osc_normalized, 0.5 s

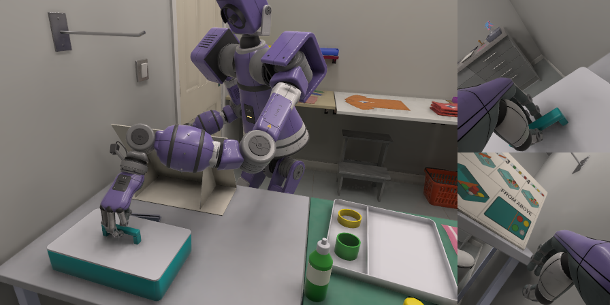R 278 -304 813, 61 22 -76, 72 26 65, 22, tips 15 28 124, 23 66 125, 6 66 125, -10 40 66. L 621 194 921, 1 -1 -100, -81 -59 0, 10, tips 14 -33 124, 25 -57 125, 4 -58 124, -10 -43 56. Base. Camera 783 827 1388, -56 -72 -40, -79 61 2

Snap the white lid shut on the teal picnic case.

[0.000, 0.000, 0.000, 0.000, 0.000, 0.000, 0.53, 0.000, 0.000, 0.000, 0.000, 0.000, 0.000, 0.000, 0.000, 0.000, 0.000, 0.000, 0.000, 0.002, 0.001, 0.115, 0.000, 0.000, 0.000, 1.00, 0.000, 0.000, 0.000, 0.000, 0.000, 0.000, 0.000, 0.000, 0.000, 0.000, 0.000, 0.000, 0.000, 0.000, 0.000]
